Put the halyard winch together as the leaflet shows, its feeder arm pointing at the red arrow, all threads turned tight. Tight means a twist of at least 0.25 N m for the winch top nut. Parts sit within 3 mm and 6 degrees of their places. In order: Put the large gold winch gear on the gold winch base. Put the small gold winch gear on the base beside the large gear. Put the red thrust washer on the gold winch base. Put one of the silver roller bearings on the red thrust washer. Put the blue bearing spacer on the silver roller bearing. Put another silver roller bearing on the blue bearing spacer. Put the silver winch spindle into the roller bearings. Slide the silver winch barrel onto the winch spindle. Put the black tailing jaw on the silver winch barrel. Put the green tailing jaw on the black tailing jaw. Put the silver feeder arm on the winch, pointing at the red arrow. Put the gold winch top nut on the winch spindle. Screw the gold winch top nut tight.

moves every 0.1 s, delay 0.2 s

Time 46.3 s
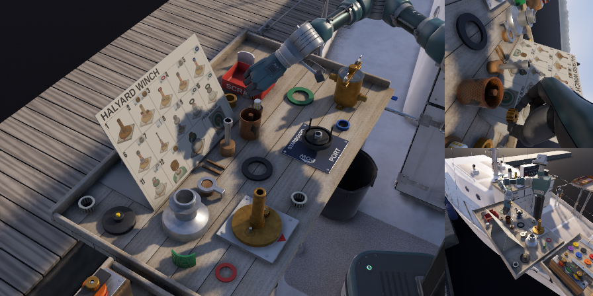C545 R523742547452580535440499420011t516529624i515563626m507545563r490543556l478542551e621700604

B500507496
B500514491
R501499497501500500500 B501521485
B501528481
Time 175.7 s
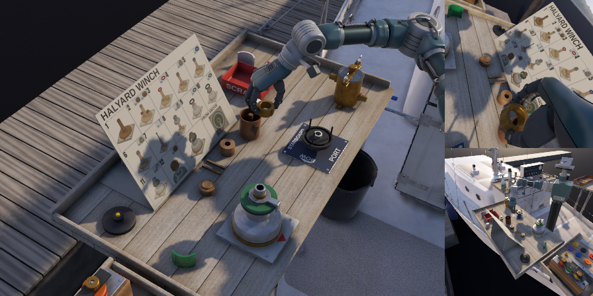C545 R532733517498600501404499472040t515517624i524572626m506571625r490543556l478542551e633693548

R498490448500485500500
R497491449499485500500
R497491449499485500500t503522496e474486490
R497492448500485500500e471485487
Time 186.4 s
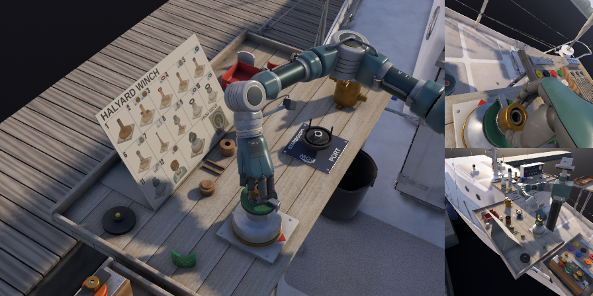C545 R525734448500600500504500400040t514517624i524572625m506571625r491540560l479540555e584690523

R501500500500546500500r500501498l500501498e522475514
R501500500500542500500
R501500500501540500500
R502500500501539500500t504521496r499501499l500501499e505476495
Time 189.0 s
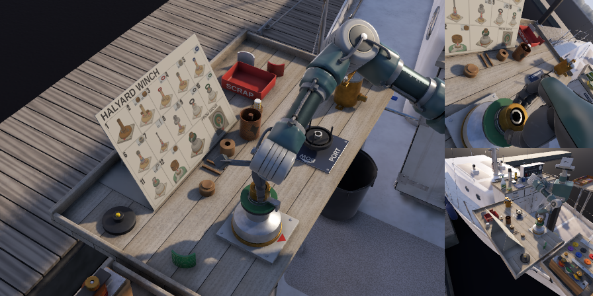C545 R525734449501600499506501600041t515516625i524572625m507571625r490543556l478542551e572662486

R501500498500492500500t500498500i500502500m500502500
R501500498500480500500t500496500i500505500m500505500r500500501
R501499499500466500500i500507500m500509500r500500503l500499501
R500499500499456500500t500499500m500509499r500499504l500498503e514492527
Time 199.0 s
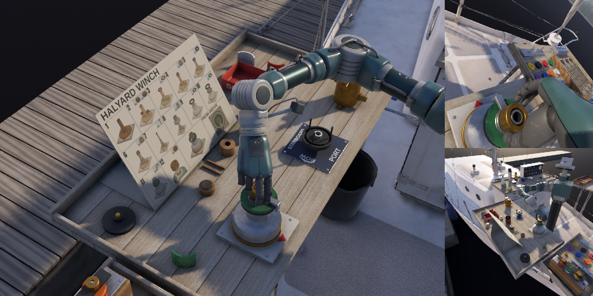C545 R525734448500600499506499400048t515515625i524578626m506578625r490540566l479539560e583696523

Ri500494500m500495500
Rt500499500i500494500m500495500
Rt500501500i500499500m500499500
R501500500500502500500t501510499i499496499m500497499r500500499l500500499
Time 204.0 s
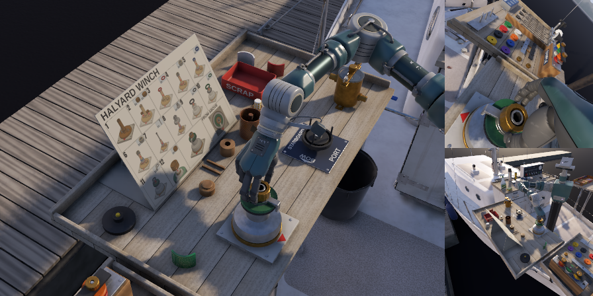C545 R525735448501600499456499410054t515512624i523582626m506582625r490540566l478539559e590691528

R502500497499461501500
R502500498499474500500
R502499499500488500500
hold
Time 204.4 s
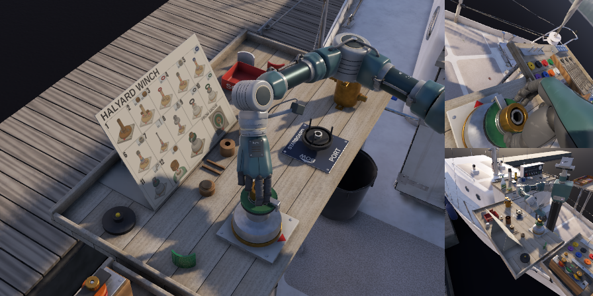C545 R525735448500600498516498401054t515512624i523582626m506582625r490540566l478539559e581696520

hold
hold
R500500499t500505500i500495500m500495500
hold
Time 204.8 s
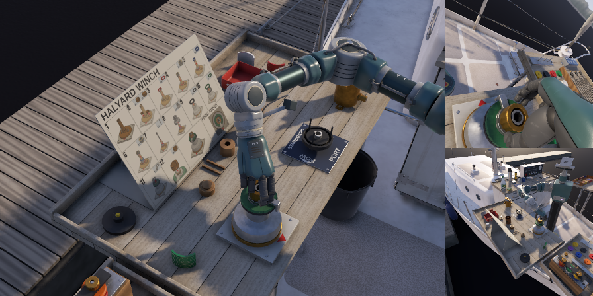C545 R525735448500600499522499403054t515512624i523582626m506582625r490540566l478539559e581696520

Rt500505500i500495500m500495500
Rt500499500i500495500m500495500
Rt500499500i500495500m500495500
Ri500495500m500495500
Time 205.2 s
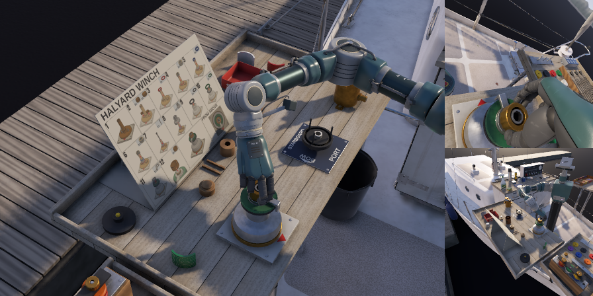C545 R525735448500600499522499402045t515516624i523576626m506575625r490540566l478539559e581696520

Rt500504499i500498499m500498499
R501499500500502500500t501512499i500495499m500496499r500500498l501500499
R501499500501511500500t501520497i499492498m500493497r500500497l501500497
R501499499501523500500t501520496i499490498m500491497
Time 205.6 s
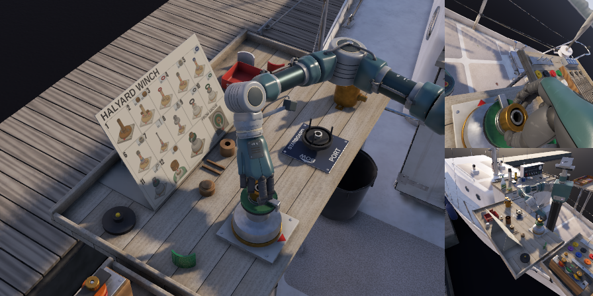C545 R525735448500600499521499402042t515516624i524573625m506573625r490540566l479539559e581696520

R501500499501536500500t502520496i499488498m500489497r500500497l501500497
R501500499501545500500i499488498r500500497l501501498e524486522
R501500499500546500500l501501498
R501500499500543500500t503520496m499489497r500500497l500500498
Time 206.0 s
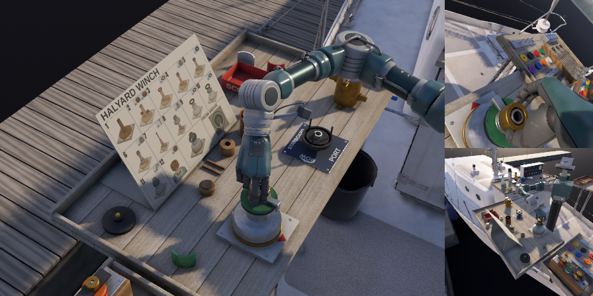C545 R525735448500600500472500404040t514518624i524573625m507573625r490540562l479539555e588693527

R501500500501542500500
R501500499501542500500t504520496r500501497l500500498
R501500499501543499500
R501500499501545499500e489494490
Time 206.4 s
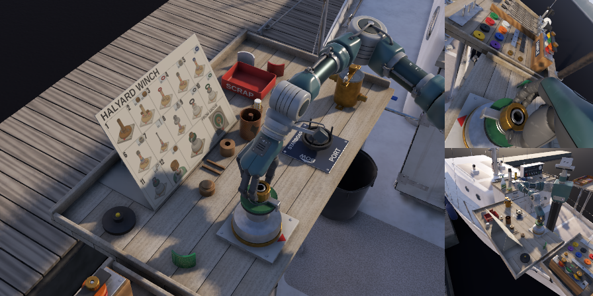C545 R525735449500600499416499446040t514518624i524573625m506572625r491541558l479540553e593686530

R502500499501547500500r499501498l500501499
R502499499501549500500
R501499499502551499500
R502499499502551498500e473483462
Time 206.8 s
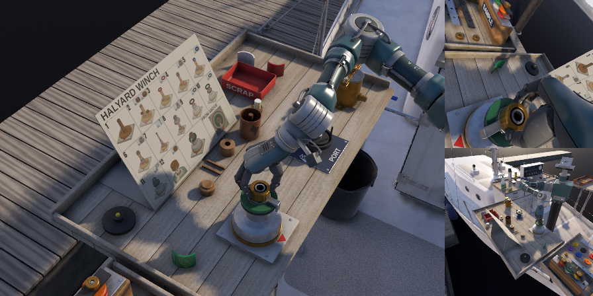C545 R525735449500600498400500504040t515518624i524573625m506572625r490542557l479541552e587683524

R502499499501551499500t503521496r500502499l500501499e475482459
R502500499502551499500e477485458
R502500499502548498500e483477456
R502499499501540498500e491473461
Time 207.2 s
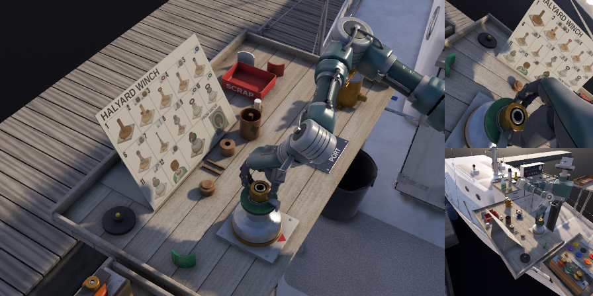C545 R525735449499600498437501578040t515517624i524572625m506572625r490543556l478542551e576676507

R502499499501530499500e496478470
R502499499501516499500
hold
R501499499
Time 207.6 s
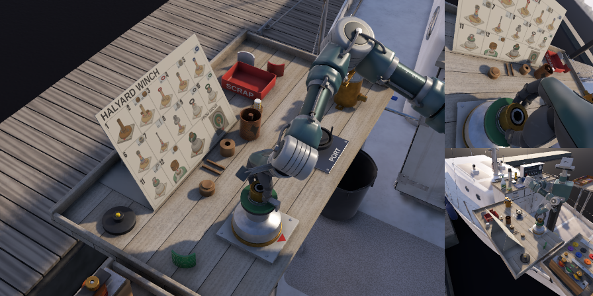C545 R525735449500600499468501595040t515517624i524572625m506572625r490543556l478542551e573667495

hold
Rt502515497i498492498m500494498
Rt501504500i500498500m500498500
Rt500499500i500501500m500501500
Rt500499500i500501500m500501500
R501500499500498500500t500499500i500502500m500502500
R501500499500488500500t500498500i500502500m500502500
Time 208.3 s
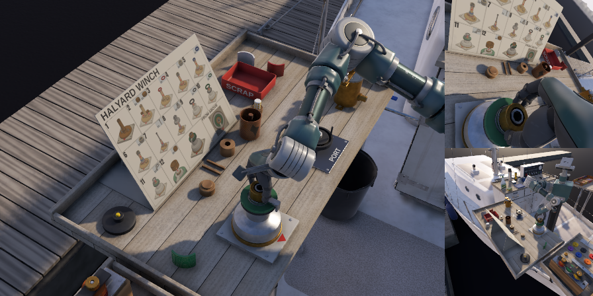C545 R525735449500600499468501595044t515515625i524574626m506573625r490543556l478542551e573667495

R501499499499475500500t500494500i500507500m500507500r500499502l500499501e509497517
R501499499499462501500t500496500m500507500r500498504l500499503
R501499499499453501500t500499500r500496505l501498506
R500500499499450501500r500498506e522506541
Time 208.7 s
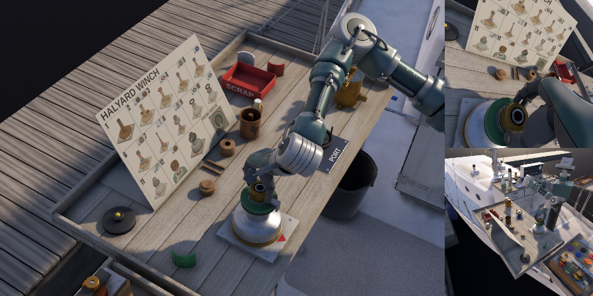C545 R525735449500600499431501572055t515511625i524581626m506580626r490542558l478541553e577667502

R500500498499449501500r500499503l500499502
R501500498500449501500r500500502l500500502
R501500498500450501500r500500502e524518536
R501500498499453500500l501499502
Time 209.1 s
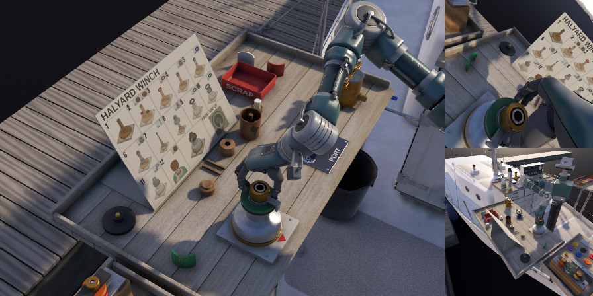C545 R525735449500600500400500504055t515512625i524581626m506581625r490540563l478539557e587671519

R501500499499456500500r500500502l500500502
R500500499499458500500r500500502l500500502
R500499499498459500500e505516510
R500499498499460501500e498525506
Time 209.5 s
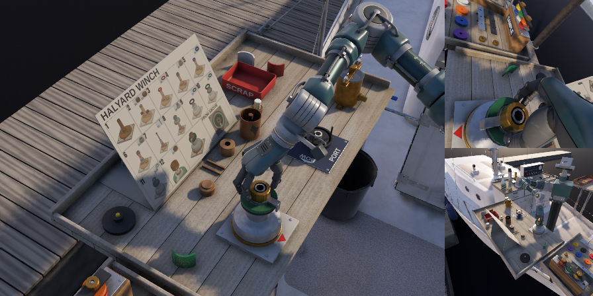C545 R525735449501600500419501442055t515512625i524581626m506581625r490540565l478539559e594678528

R501499498499458501500e491538502
R501501499499456500500e484545495
R501500499499453501500
R502500499500451501500
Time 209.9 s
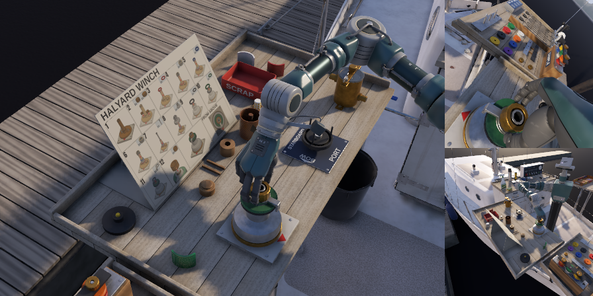C545 R525735449501600499469499405055t515512625i524581626m506581625r490540566l478539560e590692529

R502499498500456501500
R502499498500466501500
R502500499500480501500
R501500500500492500500
